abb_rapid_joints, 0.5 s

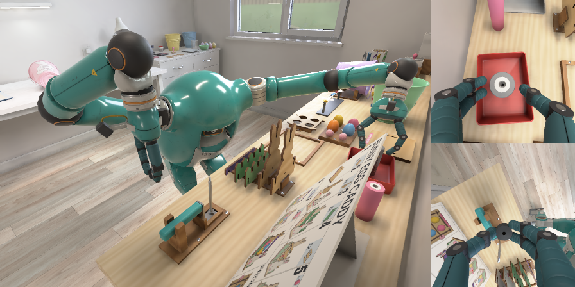R joints -13 124 81 88 115 -113 -141, 468 -366 961, 1 0 -100, -100 9 -1, 18, tips 0 -18 145, 12 17 146, -12 17 147. L joints 118 81 -56 79 -67 88 -132, 630 272 878, 17 -43 -88, -95 -31 -3, 55, tips 0 36 145, 12 -35 147, -12 -35 147. Torso joints 228. Base. Camera 883 -472 1261, -73 46 -50, 55 84 -3
T_ROB_R: MoveAbsJ [-12.9,124.4,81.0,87.9,115.3,-113.3,-140.9], vmax, fine, tool0;
T_ROB_R: g_MoveTo 18.4;
T_ROB_R: Set_thumb [0.0,-18.5,145.3];
T_ROB_R: Set_index [11.5,16.8,146.5];
T_ROB_R: Set_middle [-11.5,17.3,146.8];
T_ROB_L: MoveAbsJ [117.8,81.4,-56.4,79.0,-67.5,88.0,-132.2], vmax, fine, tool0;
T_ROB_L: g_MoveTo 54.7;
T_ROB_L: Set_thumb [0.0,36.4,145.2];
T_ROB_L: Set_index [11.5,-35.4,146.6];
T_ROB_L: Set_middle [-11.5,-35.2,146.6];
Set_torso [228.1];
Set_base [0.0,0.0,0.0];

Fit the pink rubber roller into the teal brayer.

T_ROB_R: g_MoveTo 3.9;
T_ROB_R: Set_thumb [0.0,-7.0,141.1];
T_ROB_R: Set_index [11.5,7.1,143.4];
T_ROB_R: Set_middle [-11.5,6.3,142.9];
T_ROB_L: MoveAbsJ [125.0,77.8,-55.1,76.9,-70.4,91.2,-120.8], vmax, fine, tool0;
T_ROB_L: g_MoveTo 57.8;
T_ROB_L: Set_thumb [0.0,37.6,145.3];
T_ROB_L: Set_index [11.5,-36.7,146.6];
T_ROB_L: Set_middle [-11.5,-36.5,146.6];
Set_base [-0.2,0.0,0.0];
